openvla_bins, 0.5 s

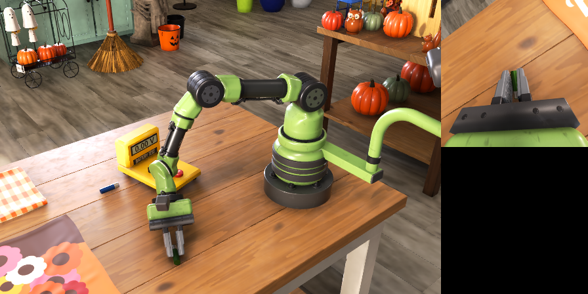R -97 222 1026, 17 96 -20, -97 13 -19, 13. Camera 737, -1 -86 -51

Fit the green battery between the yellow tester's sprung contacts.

119 70 146 132 152 143 0
